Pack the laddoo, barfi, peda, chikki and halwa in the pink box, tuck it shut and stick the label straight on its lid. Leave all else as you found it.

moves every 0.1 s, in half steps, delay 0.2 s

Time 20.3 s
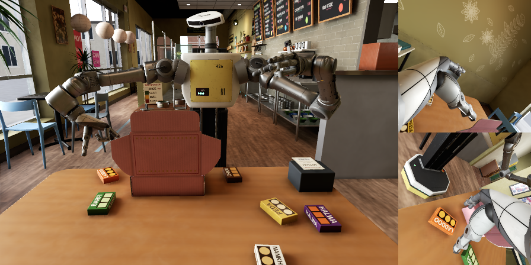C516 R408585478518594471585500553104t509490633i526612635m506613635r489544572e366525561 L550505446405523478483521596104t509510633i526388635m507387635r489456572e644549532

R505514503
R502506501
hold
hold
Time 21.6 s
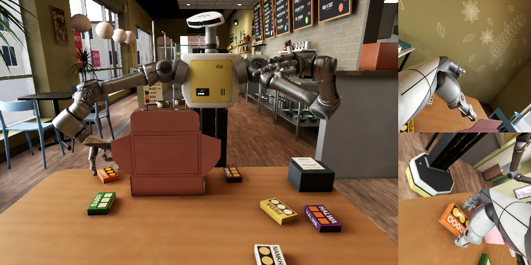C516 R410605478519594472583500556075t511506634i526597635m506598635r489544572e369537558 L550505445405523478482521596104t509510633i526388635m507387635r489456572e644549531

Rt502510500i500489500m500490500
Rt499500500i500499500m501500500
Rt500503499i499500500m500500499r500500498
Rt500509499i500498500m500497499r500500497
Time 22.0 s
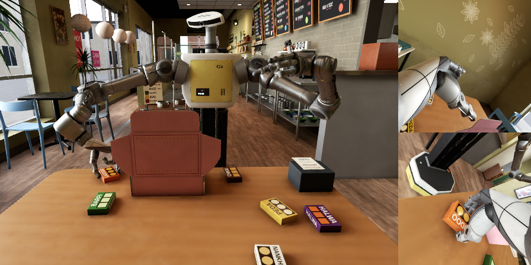C516 R410606478519594472583500556055t513516634i526587635m506587636r489544572e369538558 L550505446405523478482521596104t509510633i526388635m507387635r489456572e644549531

Rt500512499i500496500m500495499r500500497
Rt500514499i500492500m500491499r500500497
Rt500513499i500491500r500500497
Rt500513498i500491499m500491498r500500497
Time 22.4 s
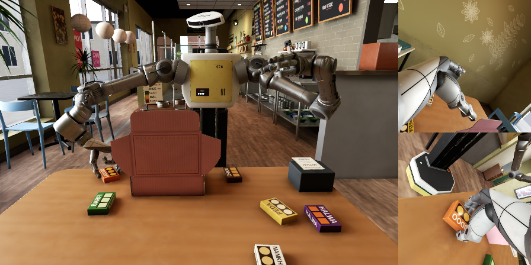C516 R410606478519594472583500556054t513518634i525588635m507588635r489544568e369538558 L550505446405523478482521596104t509510633i526388635m507387635r489456572e644549531

R500496500t500513498m500491498r500501497
R502478500t500514498r500501497
R508454500500504500500t500514498r500501497
R533434494500512500500t500515498m499493499r500501497
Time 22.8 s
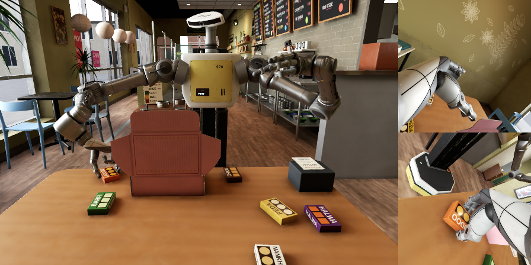C516 R410606478519594472583500556053t513517634i526586635m507586635r489544564e369537558 L550505446405523478482521596104t509510633i526388635m507387635r489456572e644549531

R563426488500520500500t500515498
R579424480500526500500t500515498r500501498
R586428474500530500500t500515498r500501499
R592440466500534498500t500515498e508492473
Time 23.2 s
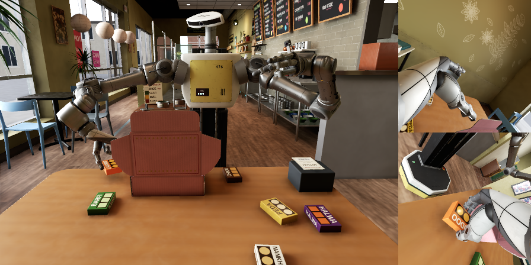C516 R418593476516594470588500547053t513517634i526586635m507586635r489545561e368532558 L550505446405523478483521596104t509510633i526388635m507387635r489456572e644549531

R600454464498534499500t500515498e515502461
R607468464498532499500t500515498e521514453
R609476468500530498500t500515498
R608484468500528498500t500515498
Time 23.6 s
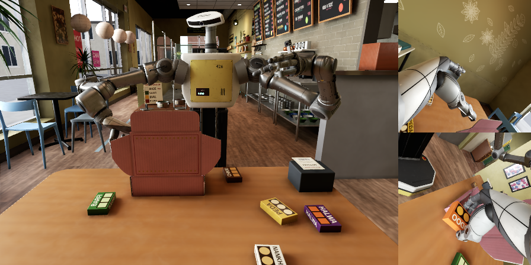C516 R437582468508594467597501525053t513517634i526586635m507586635r489546560e370531550 L550505446405523478482521596104t509510633i526388635m507387635r489456572e644549531

R602492472498526499500t500515498
R581502479498518499500t500515498
R551510489498512499500t500515498
R524512496t500515498
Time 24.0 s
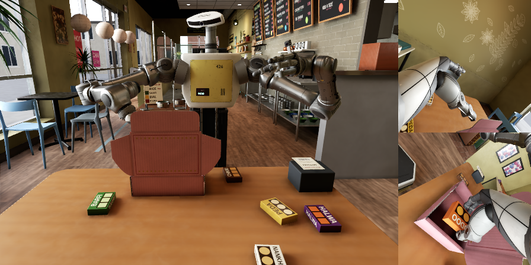C516 R458580462502594467600500506053t513517634i526586635m507586635r489546560e377538540 L550505446405523478482521596104t509510633i526388635m507387635r489456572e644549531

R508510500t500515498
Rt500515498
Rt500515498
Rt500515498
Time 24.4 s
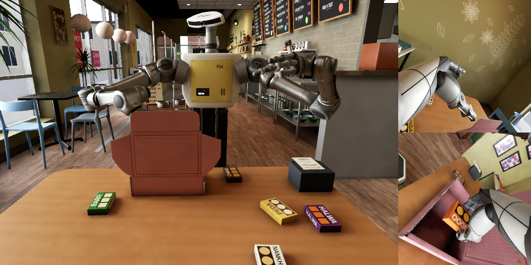C516 R463583460501594466600500502053t513517634i526586635m507586635r489546560e379540538 L550505446405523478483521596104t509510633i526388635m507387635r489456572e644549531

Rt500515498m500493499
Rt500515498
Rt500515498
R499500502t500515498
Rt500515498
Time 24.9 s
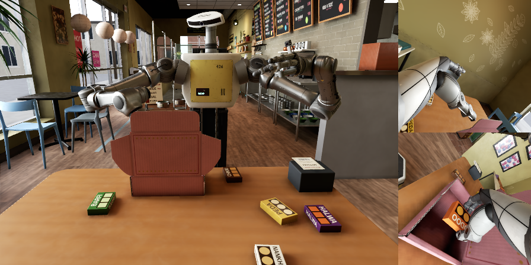C516 R463583460501594466600500502053t513517634i526586635m507586635r489546560e379540538 L550505446405523478482521596104t509510633i526388635m507387635r489456572e644549532

R499498502t500515498
Rt500515498
Rt500515498
Rt500515498
R500508500t500515498
R498528499t500515498
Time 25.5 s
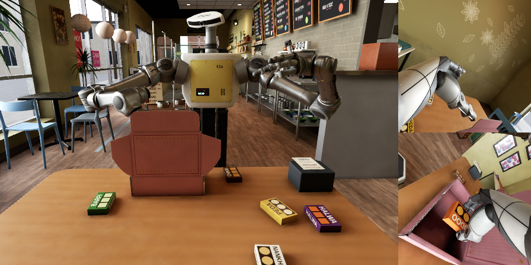C516 R463583460501594466600500502053t513517634i526586635m507586635r489546560e379540539 L550505446405523478482521596104t509510633i526388635m507387635r489456572e644549531

R497550497500498500500t500515498
R500566498t500515498
R500570500t500515498
R501568504t500515498
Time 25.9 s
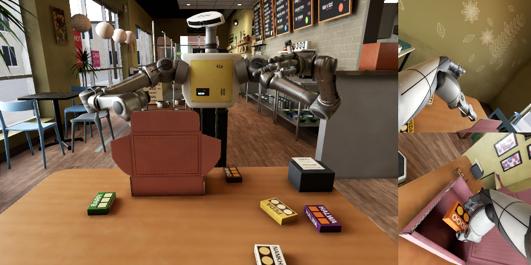C516 R462590459501594466600500503053t513517634i526586635m507586635r489546560e380545539 L550505446405523478482521596104t509510633i526388635m507387635r489456572e644549531

R500552502t500515498
R501538504t500515498
R499522502t500515498
Rt499515498
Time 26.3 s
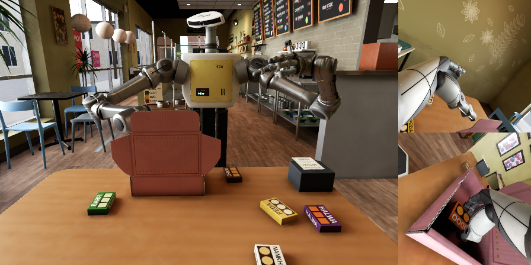C516 R462604459501594466600500503053t513517634i526586635m507586635r489546560e382551541 L550505446405523478482521596104t509510633i526388635m507387635r489456572e644549531

R500500502t499515498
Rt499515498
Rt499515498
Rt499515498i499494500
Rt499515498
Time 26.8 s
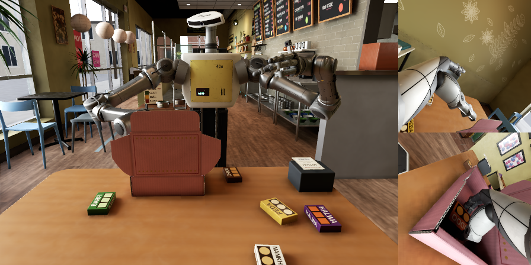C516 R462606459501594466600500503053t513517634i526586635m507586635r489546560e382552541 L550505446405523478482521596104t509510633i526388635m507387635r489456572e644549531

Rt499515498 L495492505501502506500
Rt499515498 L486482512506506515500e494500493
Rt499515498 L478470518509512527500e496498493
Rt499515498 L473456523513516536500e493496489
Rt499515497 L473444525518520547500e491498488
Rt499515497i500493499 L476432527525524558500e488500486
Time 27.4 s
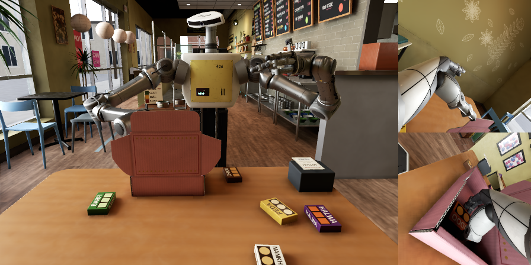C516 R462606459502594466600500503053t513517634i525586635m507586635r489546560e382552541 L547501448402511484486514598104t509510633i526388635m507387635r489456572e643549530

Rt499514497 L481426523532526568500e485500483
Rt499514498 L491418515540528576500e483500482
Rt499515498 L506416500548528583500e480502480
Rt499515498 L522422482558528588500e478502479
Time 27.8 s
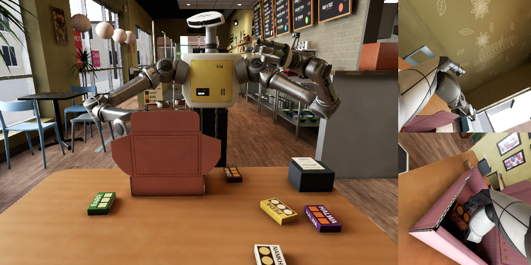C516 R462606459502594466600499503053t513517634i525586635m507586635r489546560e382552541 L542485454405470499502491600104t509510633i526388635m507387635r489456572e641547527

Rt499515498 L533436461565528593500e478500477
Rt499515498 L543458435572526597500
Rt499515498 L549488411581522599500e475500475
Rt499515498 L551522394589518597500e475496475
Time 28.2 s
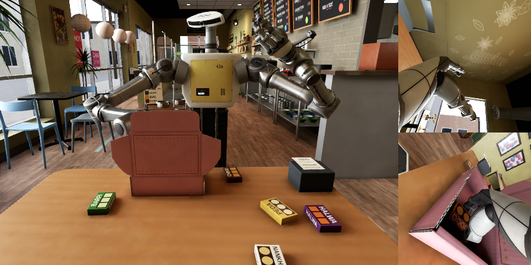C516 R462606459502594466600499503053t513517634i525586635m507586635r489546560e382552541 L549468447440420491537462585104t509510633i526388635m507387635r489456572e638546523

Rt499515498 L544564381594514594500e478494477
Rt499515498 L534602382599508590500e478490477
Rt499515498 L522638391602500585500e477488475
Rt499515498 L510668409605494578500e479486476
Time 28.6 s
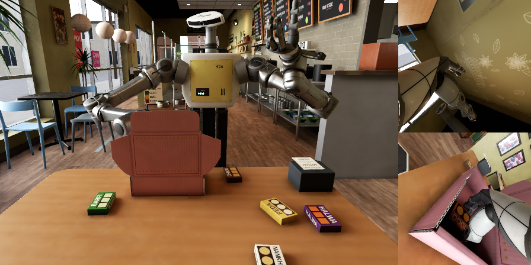C516 R462606459502594466600499503053t513517634i526586635m507586635r489546560e382552541 L561475423495420441575458550104t509510633i526388635m507387635r489456572e633545519

Rt499515498 L498690436605488570500e479484476
Rt499515498 L489698466604482560500e482482478
Rt499515498 L483692490599478557500e475486475
Rt498515498 L476666504593472565500e466492474
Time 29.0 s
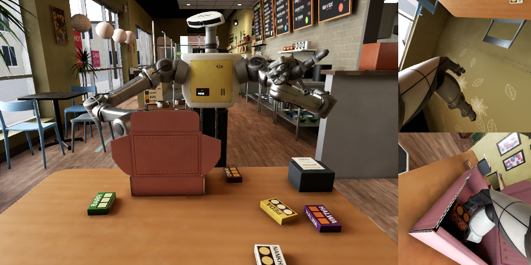C516 R462606459502594466600499503053t513517634i526586635m507586635r489546560e382552541 L563513404527486405592476530104t509510633i526388635m507387635r489456572e629543514

Rt498515498 L469636514583466567500e462494473
Rt498515498 L463612524576464561500e460496473
Rt498515498 L462594530567464553500e463498476
Rt498515498 L463574532558468543500e466498480
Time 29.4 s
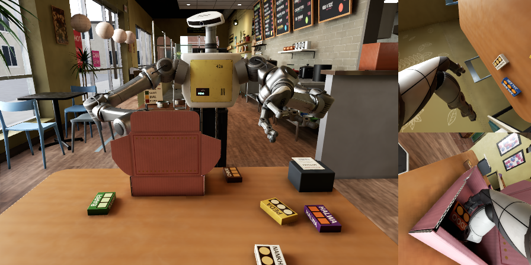C516 R462606459502594466600499503053t513517634i526586635m507586635r489546560e382552541 L558550405534557426591497540104t509510633i526388635m507387635r489456572e622543510

Rt498515498 L467558533550472533500e471496483
Rt498515498 L473544530539476523500e476498488
Rt498515498 L479528524527482516500e481500490
Rt498515498 L487514516517490510500e486500493
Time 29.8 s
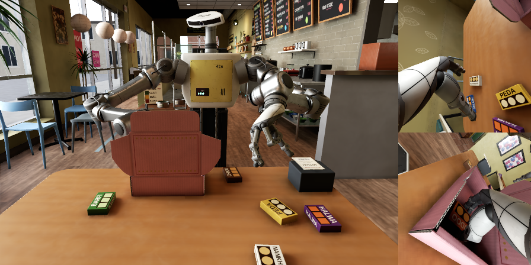C516 R462606459502594466600499503053t513517634i526586635m507586635r489546560e382552541 L550567413526589463580502560104t509510633i526388635m506387635r489456572e617542506

Rt498515498 L496504507e493498496
Rt498515498
Rt498515498
Rt498515498 L502498501
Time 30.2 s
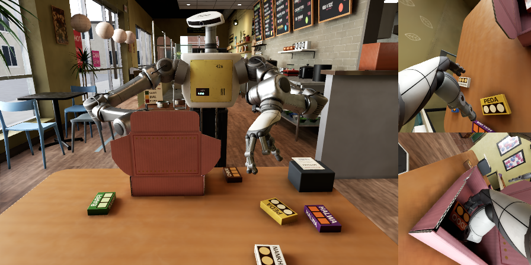C516 R462606459502594466600499503053t513517634i526586635m507586635r489546560e382552541 L547570416523594474576500565104t509510633i526388635m506387635r489456572e615542506

Rt498515498m500492498
Rt498515498
Rt498515498
Rt498515498m500493499 L503496503
Rt498515498
Rt498515498
Rt498515498
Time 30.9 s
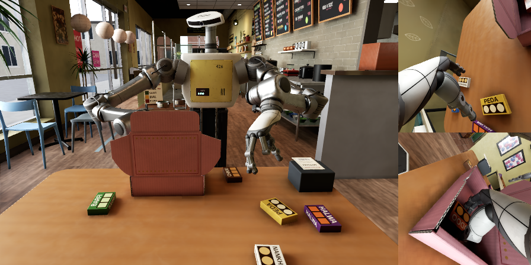C516 R462606459502594466600499503053t513517634i526586635m507586635r489546560e382552541 L548570416523594474576500565104t509510633i526388635m506387635r489456572e616542506

Rt498515498
Rt499510499i500496500m500495499 L505504503
R500498502t500502500i500499500m500499500 L515518502500508502500
Rt500499500i500501500m500501500 L527534501500516502500
R502496501 L535548501500524500500
R502490501i500501500m500501500 L538556505500530500500
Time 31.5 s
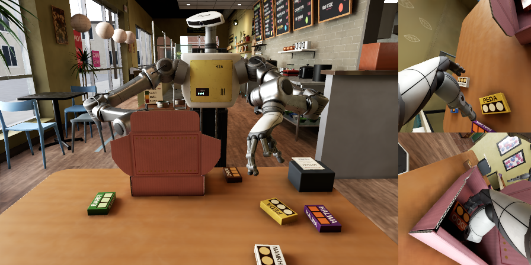C516 R462606460502594466600499503055t513515634i526586635m507587635r489546560e382552541 L550574416521594473579500561104t509510633i526388635m506387635r489456572e618543508

R502476500t500499500i500501500m500501500 L545554505500532500500
R500454500t499497500i500504500m500504500 L545548505500528502500
R500426500t499492500i500507500m500507500r500498504 L530536505500518502500
R491406498t498490500i500510500m500509500r500497507 L513528503500510502500
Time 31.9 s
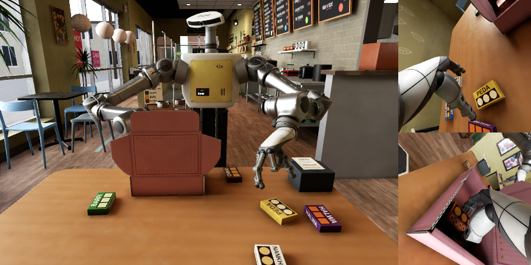C516 R462601459501594466600500503059t513514634i526589635m507589635r489546560e382550541 L559585416515594469590500543104t509510633i526388635m506387635r489456572e625545512

R472400489t498490500i500510500m499510500r500497507 L505518503
R450406482t498490500i500510500m499510500r500499506 L500510502
R426422478500498500500t498490500i500510500m500511500r500500504 L500502502
R410438478t498490499i500511500m500511500
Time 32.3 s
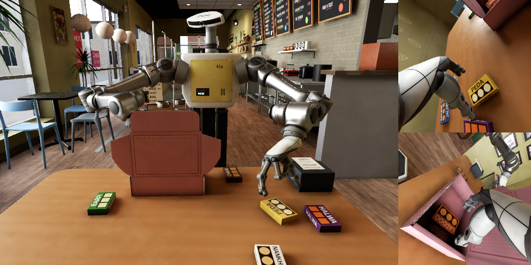C516 R457582457501594466600500503084t510501634i526602635m507601635r489543568e377538539 L560590416512594469592501538104t509510633i526388635m506387635r489456572e625546513

R400450480t499493499m500508500
R396460481r500500501
R395470484
R392476482500498502500
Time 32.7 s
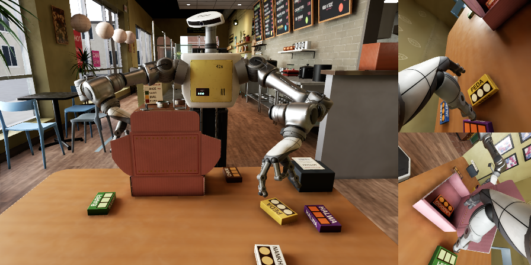C516 R437571452502594466600499504104t509490633i526612635m507612636r489543571e372528544 L560590416513594469592500539104t509510633i526388635m506387635r489456572e625547513

R392482480
R394488473
R403500459
R427512442500500502500
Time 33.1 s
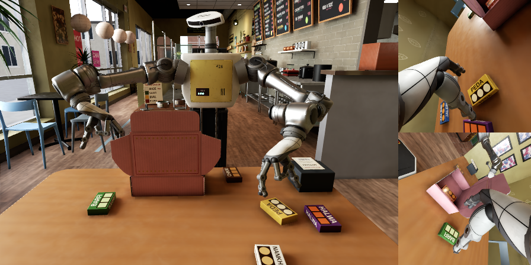C516 R414567448502594466600499505104t509490633i526612635m507613636r489543571e371525545 L560590416513594469592500539104t509510633i526388635m506387635r489456572e625547513

R479530427
R529544420
R563550424e564530413
R576550433499500504500e564524426
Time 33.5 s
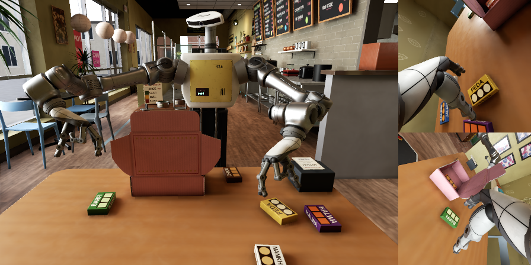C516 R407573433503594466600499506104t509490633i526612635m507613636r489543571e380530532 L560590416513594469592500539104t509510633i526388635m506387635r489456572e625547513

R580552442
R574552452
R554544468
R531534486
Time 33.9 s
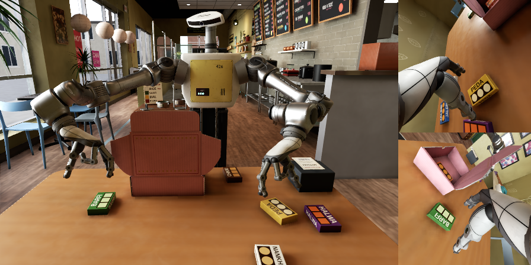C516 R421584421502594467600500506104t509490633i526612635m507613636r489543571e391535520 L560590416513594469592500539104t509510633i526388635m506387635r489456572e625546513

R514522497
R506512500
R503504503
hold
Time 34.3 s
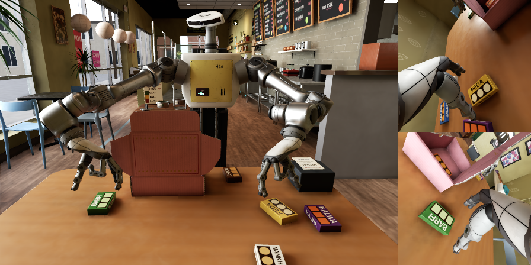C516 R425589418502594466600500506104t509490633i526612635m507613636r489543571e395538517 L560590417513594469592500539104t509510633i526388635m506387635r489456572e625546513

hold
R502498501
hold
L500504502t501496501i500503501m500502500
L499524502t501492501i500507501m500506500
L499546502t502490500i500509500m500509500
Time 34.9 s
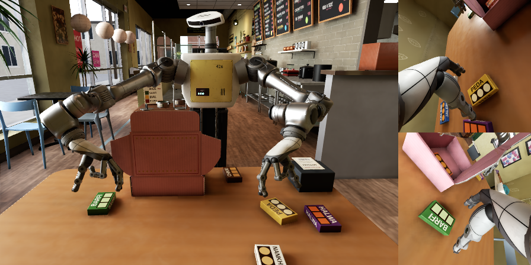C516 R425590418502594466600500506104t509490633i526612635m507613636r489543571e395538517 L560590416513594469592500539104t509509633i526388635m506388635r489456572e625547513

L499562502500502500500t502490500i500510499m500510500
L500564502t502490500i500509499m500510500
L500552502t502490500i500510500m500511500
L500534502t502490500i500510500m500511500
